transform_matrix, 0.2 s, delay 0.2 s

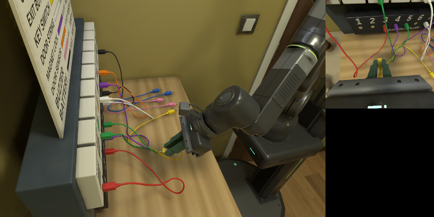R 581 128 127, 57 -20 -80, -17 -98 13, 13. Camera 746 486 643, -26 -69 -68, -96 29 7
matrix: 0.805 -0.172 0.568 0.581 -0.065 -0.977 -0.204 0.128 0.590 0.127 -0.797 0.127; gripper: 0.013

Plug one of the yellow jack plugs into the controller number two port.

matrix: 0.803 -0.076 0.591 0.687 0.010 -0.990 -0.141 0.124 0.595 0.119 -0.795 0.109; gripper: 0.000
